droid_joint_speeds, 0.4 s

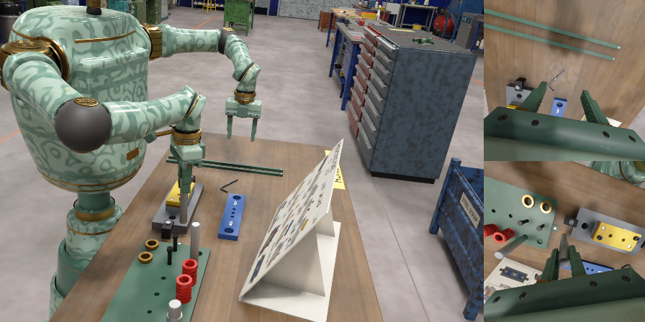R joints 88 35 -95 118 114 -104 73, 373 -117 158, 0 -1 -100, -70 72 -1, 19. L joints 94 62 -100 122 114 -97 14, 382 269 164, 1 -1 -100, 97 25 0, 66. Torso joints 423. Base. Camera 786 -957 663, -28 87 -42, 94 34 9

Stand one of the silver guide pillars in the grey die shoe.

[-0.03, -0.27, -0.10, 0.21, -0.10, 0.03, 0.48, 1.00, 0.01, -0.01, 0.00, 0.00, 0.01, -0.01, 0.01, 0.40, -0.002, 0.000, 0.000, 0.000]
